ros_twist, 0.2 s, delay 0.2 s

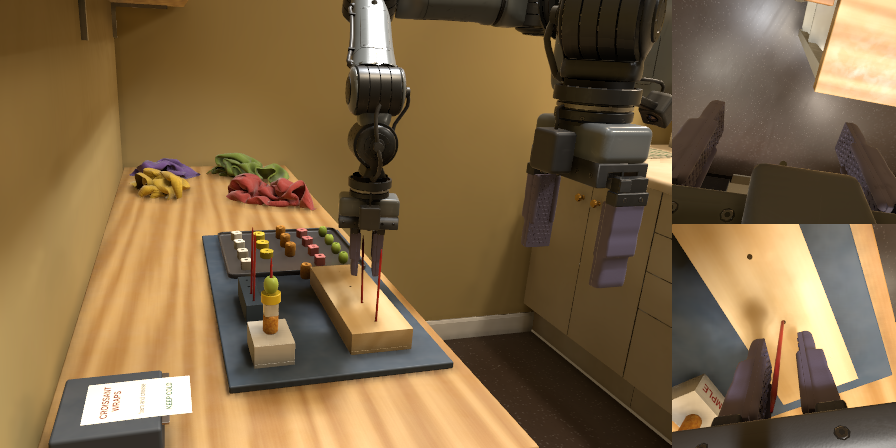R 439 -54 115, 0 0 -100, -97 26 0, 24. L 390 372 293, 0 0 -100, 0 -100 0, 94. Base. Camera 746 806 471, -27 -92 -30, -96 27 4

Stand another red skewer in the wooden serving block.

right_twist: {linear: {x: 0.037, y: -0.093, z: 0.068}, angular: {x: 0.00, y: 0.00, z: 0.00}}
right_gripper: {position: 0.024}
left_twist: {linear: {x: 0.000, y: 0.000, z: 0.000}, angular: {x: 0.00, y: 0.00, z: 0.00}}
left_gripper: {position: 0.094}
cmd_vel: {linear: {x: 0.000, y: 0.000}, angular: {z: 0.00}}
